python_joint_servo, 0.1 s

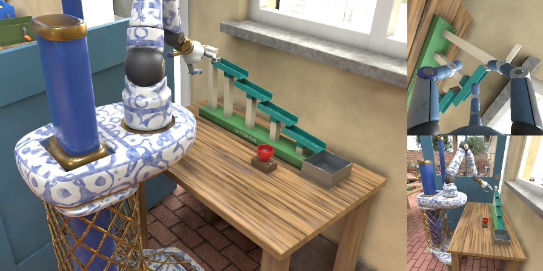R joints -47 24 -9 135 29 -32 2, 497 263 271, 76 24 -61, 62 2 78, 55, tips 0 -36 146, 30 17 147, -31 18 146. Torso joints 582. Base. Camera -510 -922 800, 57 67 -48, 77 -64 1
arm.servo_j([-0.823, 0.426, -0.150, 2.359, 0.498, -0.564, 0.026])
arm.gripper.move(0.055)
arm.move_thumb(0.000, -0.036, 0.146)
arm.move_index(0.030, 0.017, 0.147)
arm.move_middle(-0.031, 0.018, 0.146)
torso.move(0.582)
base.move(0.000, 0.000, 0.000)

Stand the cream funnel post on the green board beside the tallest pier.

arm.servo_j([-0.861, 0.342, -0.256, 2.283, 0.414, -0.278, -0.284])
arm.move_thumb(0.000, -0.035, 0.146)
arm.move_index(0.031, 0.018, 0.147)
arm.move_middle(-0.031, 0.018, 0.147)
